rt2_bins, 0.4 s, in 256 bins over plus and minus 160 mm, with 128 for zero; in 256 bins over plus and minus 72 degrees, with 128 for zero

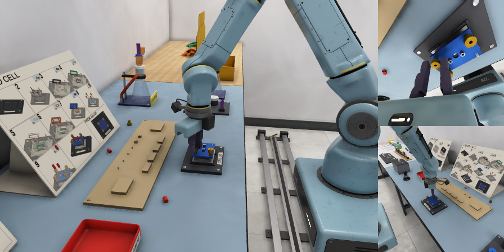R 467 -15 61, 1 -1 -100, -47 -88 1, 21. Base. Camera 382 765 459, 13 -91 -40, -99 -14 1

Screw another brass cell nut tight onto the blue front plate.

0 130 129 128 129 128 146 226 128 128 128
